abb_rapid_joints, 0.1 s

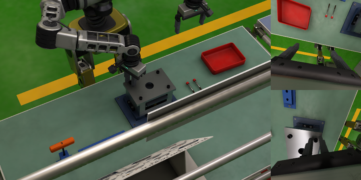R joints 115 31 -114 100 -71 77 136, 442 -118 1068, 0 0 -100, -96 -27 0, 22. L joints 120 57 -104 117 -70 93 -127, 371 224 1131, 0 0 -100, -11 -99 0, 110. Torso joints 478. Base. Camera 1295 -699 2374, -49 35 -80, 56 83 2
T_ROB_R: MoveAbsJ [114.8,30.7,-113.7,99.6,-70.5,77.0,136.5], vmax, fine, tool0;
T_ROB_R: g_MoveTo 21.7;
T_ROB_L: MoveAbsJ [120.3,56.8,-103.8,117.4,-70.1,93.1,-127.0], vmax, fine, tool0;
T_ROB_L: g_MoveTo 109.8;
Set_torso [477.7];
Set_base [0.0,0.0,0.0];

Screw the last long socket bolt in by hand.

T_ROB_R: MoveAbsJ [112.1,31.4,-110.3,99.2,-72.3,79.6,107.5], vmax, fine, tool0;
T_ROB_L: g_MoveTo 110.0;
